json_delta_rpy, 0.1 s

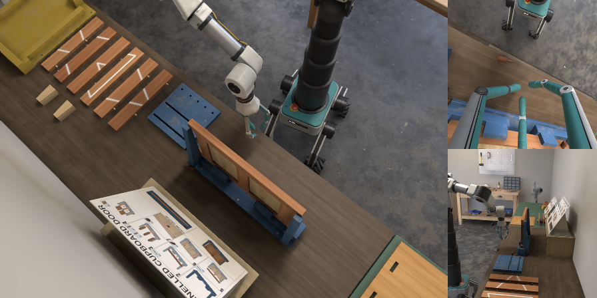R 492 -87 899, 6 21 -97, 28 93 22, 24, tips 0 -11 200, 19 11 200, -19 11 199. Base. Camera 1042 177 2255, -29 -23 -93, -45 89 -8

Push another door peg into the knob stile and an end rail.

{"arm": {"position": {"x": -7.0, "y": -9.0, "z": -6.3}, "rotation": {"roll": 0.0, "pitch": -0.2, "yaw": 3.1}}}
